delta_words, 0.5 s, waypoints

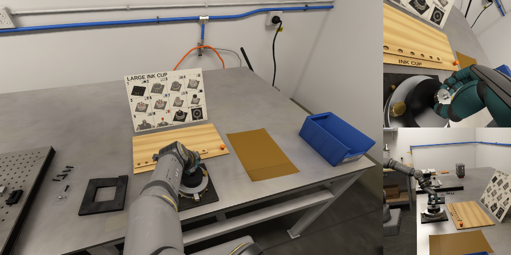R -1 551 406, 0 100 0, 54 0 84, 22, tips 12 23 104, 20 58 105, 5 58 105. Base. Camera 661, 0 65 76, 100 0 0

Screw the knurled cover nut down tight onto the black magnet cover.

R left 1 down 1 away 1 cw 68 close 15t502517494i498489497m500490497 B500500500
